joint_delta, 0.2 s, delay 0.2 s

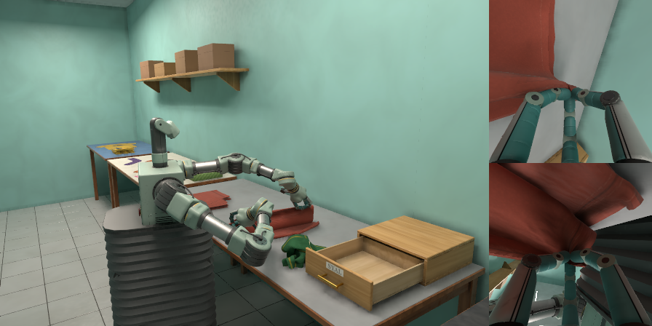R joints 57 39 -65 118 -89 71 30, 341 10 86, -34 79 -51, -94 -32 13, 2, tips 0 -9 143, 8 4 143, -8 4 143. L joints 96 3 -110 56 -143 86 99, 749 86 101, 60 31 -73, 29 77 57, 0, tips 0 10 143, 7 -4 142, -3 -4 141. Torso joints 281. Base. Camera -49 -1537 691, 27 94 -20, 96 -28 -3

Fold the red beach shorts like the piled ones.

R511525483485487525458526t500524484i470483472m531483471 L437469535426503388558526t500476484i472517474m526516476 T497 B500500500
